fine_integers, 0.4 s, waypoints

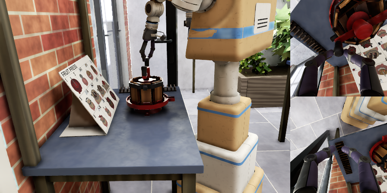R 311 -243 276, 0 0 -100, -30 96 0, 14, tips 0 -16 146, 0 15 147. L 384 71 245, 26 1 -97, -9 100 -1, 19, tips 0 18 145, 0 -18 146. Base. Camera -371 968 441, 62 -71 -32, -77 -64 -5
31115,-24350,27574,-4699,31058,12,1366,0,-1551,14626,0,1475,14671,38393,7114,24482,-1278,28799,20,1865,0,1771,14533,0,-1754,14587,0,0,0

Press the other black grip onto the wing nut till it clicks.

31117,-24341,27577,-4698,31064,1,1409,0,-1574,14633,0,1511,14683,38420,7108,23495,-1272,28793,6,394,0,-506,13490,0,1345,12987,-1,-5,-2
